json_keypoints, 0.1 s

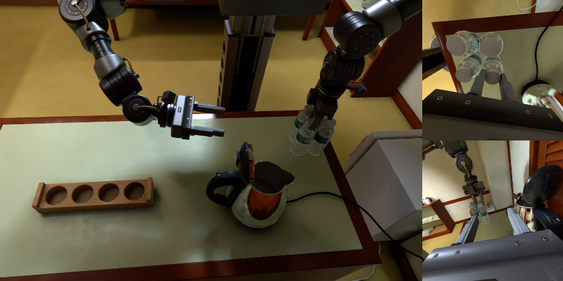R 537 -226 1029, 15 98 -9, 99 -16 0, 64. L 490 72 954, 0 0 -100, 95 -32 0, 31. Camera 999 -327 1568, -59 11 -80, 10 99 5
{"right": {"points": [518.8, -344.1, 1039.0, 495.9, -219.4, 1028.8, 578.9, -232.5, 1028.8]}, "left": {"points": [489.3, 71.7, 1073.7, 513.9, 63.8, 953.7, 465.6, 79.8, 953.6]}}

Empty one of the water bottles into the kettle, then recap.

{"right": {"points": [518.8, -344.1, 1039.0, 495.8, -219.4, 1028.9, 578.9, -232.5, 1028.9]}, "left": {"points": [489.1, 71.7, 1074.5, 499.0, 68.7, 954.5, 480.0, 75.0, 954.5]}}
